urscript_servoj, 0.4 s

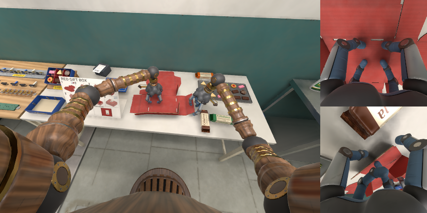R joints 48 40 -66 89 55 -97 -67, 694 -211 897, -2 33 -94, -5 94 33, 31, tips 0 -35 179, 90 0 179, 0 15 179, 26 0 114. L joints 28 64 -92 76 65 -82 -83, 747 109 871, 0 0 -100, 67 74 0, 69, tips 0 45 178, 44 0 178, 0 -44 178, -45 0 178. Torso joints 450. Base. Head 5 55. Camera 105 5 1684, 57 5 -82, 9 -100 0
servoj([0.8344, 0.6972, -1.1523, 1.5511, 0.9668, -1.6929, -1.1710]) # right
rq_move(215) # right
set_thumb([0.000, -0.035, 0.179]) # right
set_index([0.090, 0.000, 0.179]) # right
set_middle([0.000, 0.015, 0.179]) # right
set_ring([0.026, 0.000, 0.114]) # right
servoj([0.4950, 1.1098, -1.5989, 1.3205, 1.1266, -1.4340, -1.4438]) # left
rq_move(165) # left
set_thumb([0.000, 0.045, 0.178]) # left
set_index([0.044, 0.000, 0.178]) # left
set_middle([0.000, -0.044, 0.178]) # left
set_ring([-0.045, 0.000, 0.178]) # left
set_torso([0.450])
set_base([0.000, 0.000, 0.0000])
set_head([0.0861, 0.9606])

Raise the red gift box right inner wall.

servoj([0.8087, 0.6979, -1.1806, 1.5438, 0.9443, -1.6678, -1.1384]) # right
set_thumb([0.000, -0.036, 0.179]) # right
set_index([0.089, 0.000, 0.180]) # right
set_middle([0.000, 0.016, 0.179]) # right
servoj([0.4895, 1.0958, -1.6089, 1.3018, 1.1190, -1.4161, -1.4508]) # left
rq_move(149) # left
set_thumb([0.000, 0.048, 0.180]) # left
set_index([0.047, -0.004, 0.180]) # left
set_middle([0.004, -0.052, 0.181]) # left
set_ring([-0.053, 0.001, 0.182]) # left
set_torso([0.449])
set_base([0.000, 0.000, 0.0005])
set_head([0.0848, 0.9608])
